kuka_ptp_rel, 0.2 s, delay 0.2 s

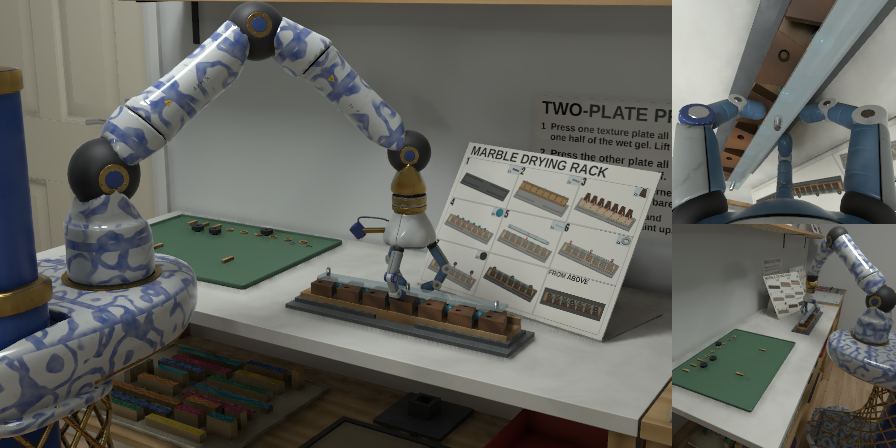R joints 26 45 -23 94 22 45 -60, 428 -346 50, 0 -2 -100, 100 1 0, 40, tips 0 -30 133, 22 15 131, -23 15 131. Torso joints 533. Base. Camera -942 -1125 597, 80 54 -26, 56 -83 -1

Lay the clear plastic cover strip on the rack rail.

PTP_REL {A1 -0.16, A2 -0.60, A3 -0.21, A4 0.00, A5 -0.28, A6 0.58, A7 0.20}
GRIP(47.0)
SET_thumb({thumb_x 0.0, thumb_y -0.5, thumb_z -0.9})
